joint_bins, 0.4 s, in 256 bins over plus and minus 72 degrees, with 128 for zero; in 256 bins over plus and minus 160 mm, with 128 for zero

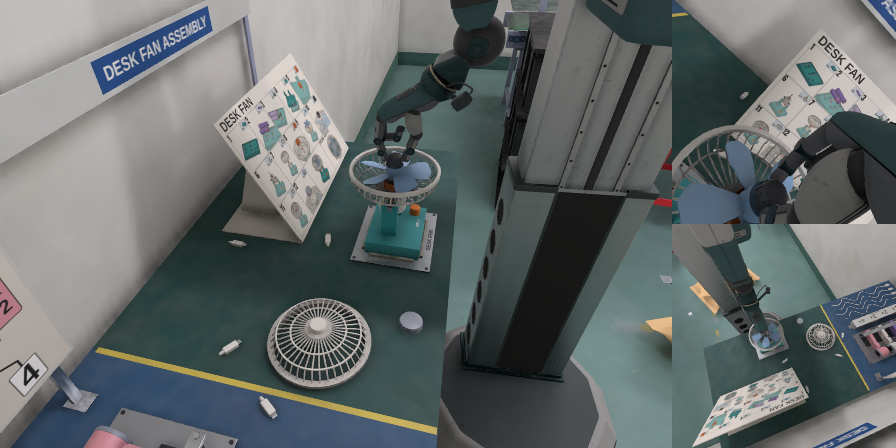R joints 98 59 134 -51 0, 22 -376 202, 0 -1 -100, -14 -99 1, 9, tips 11 29 125, 19 64 126, 6 43 70. Torso joints 939. Base. Camera 728 -350 608, -76 -16 -63, -17 98 -4

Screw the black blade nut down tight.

128 128 128 128 128 39 127 115 131 125 141 131 128 128 128 128 128 128 128
